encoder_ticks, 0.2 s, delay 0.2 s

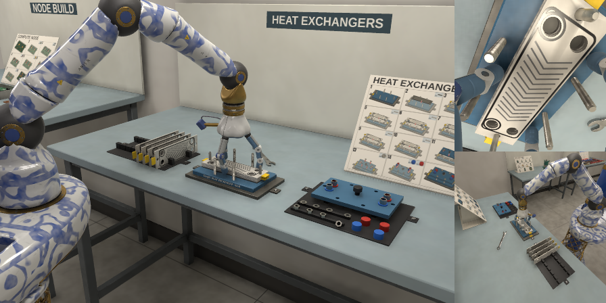R joints 60 40 12 87 -9 54 -22, 389 -411 46, 1 0 -100, 92 -39 1, 105, tips 0 -40 148, 60 37 147, -60 37 147. Torso joints 504. Base. Camera -675 -660 496, 91 23 -35, 24 -97 -1
2728,2505,2185,3037,1946,2657,1793,105,0,-40,148,60,37,147,-60,37,147,504,0,0,2048

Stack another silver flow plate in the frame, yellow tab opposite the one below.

2729,2496,2186,3033,1948,2670,1792,108,0,-46,146,58,34,147,-59,34,147,504,0,0,2048
